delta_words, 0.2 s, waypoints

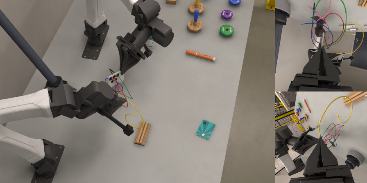R -85 1060 702, 39 61 69, -42 78 -46, 0. L -95 1101 849, -61 41 -67, 70 -11 -71, 2. Camera 1278, -3 82 57, 100 4 0

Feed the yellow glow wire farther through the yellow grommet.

L left 6 down 1 away 2 ccw 1 tipleft 3 close 2
